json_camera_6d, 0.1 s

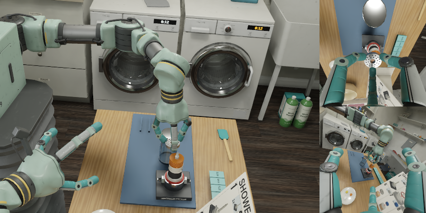R -173 89 799, 51 -37 77, 85 36 -39, 142, tips 0 -82 147, 71 41 147, -71 41 147. L 37 102 1084, 3 83 56, 82 -34 47, 37, tips 0 27 146, 23 -13 146, -23 -13 146. Camera 899, 7 -80 -59
{"right": {"position": [-0.173, 0.089, 0.799], "rotation": [0.131, -0.856, -0.499, 0.847, 0.358, -0.392], "gripper": 0.142, "thumb": [0.000, -0.082, 0.147], "index": [0.071, 0.041, 0.147], "middle": [-0.071, 0.041, 0.147]}, "left": {"position": [0.037, 0.102, 1.084], "rotation": [-0.575, -0.443, 0.688, 0.818, -0.338, 0.465], "gripper": 0.037, "thumb": [0.000, 0.027, 0.146], "index": [0.023, -0.013, 0.146], "middle": [-0.023, -0.013, 0.146]}}

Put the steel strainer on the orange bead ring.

{"right": {"position": [-0.173, 0.089, 0.799], "rotation": [0.130, -0.857, -0.499, 0.848, 0.357, -0.393], "gripper": 0.142, "thumb": [0.000, -0.082, 0.147], "index": [0.071, 0.041, 0.147], "middle": [-0.071, 0.041, 0.147]}, "left": {"position": [0.050, 0.111, 1.073], "rotation": [-0.573, -0.506, 0.644, 0.817, -0.302, 0.490], "gripper": 0.022, "thumb": [0.000, 0.017, 0.142], "index": [0.010, -0.006, 0.140], "middle": [-0.010, -0.005, 0.141]}}
